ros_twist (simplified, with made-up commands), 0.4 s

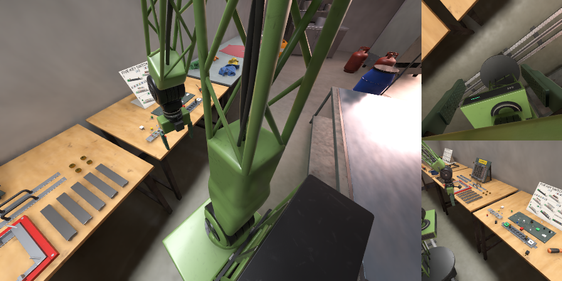R 393 -37 228, 0 0 -100, -10 -99 0, 104. Base. Camera -2 141 676, 50 -46 -74, -68 -74 0

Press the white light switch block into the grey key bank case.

twist: {linear: {x: 0.087, y: 0.008, z: -0.035}, angular: {x: 0.00, y: 0.00, z: 0.06}}
gripper: {position: 0.064}
cmd_vel: {linear: {x: 0.000, y: 0.000}, angular: {z: 0.000}}
